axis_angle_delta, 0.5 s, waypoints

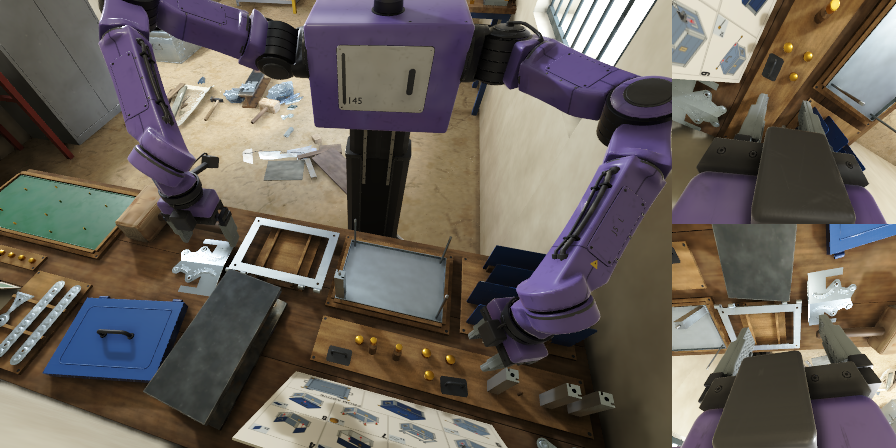R 467 -331 241, 0 0 -100, 0 -100 0, 94. L 601 228 151, 2 -14 -99, -96 -27 1, 47. Base. Camera 815 9 765, -61 -12 -78, -14 99 -4

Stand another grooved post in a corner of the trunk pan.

right position: 0.0 0.0 0.0; rotation: -0.46 0.89 -0.03 0.1
left position: 2.8 6.0 -0.8; rotation: -0.08 -0.04 -1.00 23.2
base: 0.0 0.0 0.0
